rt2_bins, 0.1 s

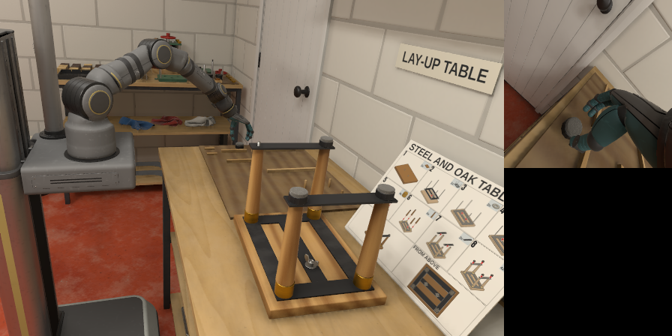R 593 301 53, 3 0 -100, 100 -1 3, 46, tips 12 10 105, 20 69 105, 5 69 106. Base. Camera 167 -1115 571, 30 87 -40, 95 -29 9

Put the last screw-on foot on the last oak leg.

0 128 128 123 128 128 128 108 128 128 128 128 128 128 128 128 128 128 128 128
